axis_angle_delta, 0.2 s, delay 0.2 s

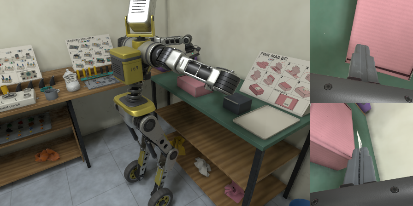R 419 -164 156, 61 77 -20, 37 -6 93, 0. L 522 57 152, 17 -21 -96, -96 17 -21, 0. Base. Camera -533 -935 642, 49 72 -48, 81 -59 -6

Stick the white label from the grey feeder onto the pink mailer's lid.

right position: 0.4 2.6 0.0; rotation: 0.23 -0.71 -0.67 0.1
left position: 0.0 0.0 0.0
base: 0.0 0.0 0.0
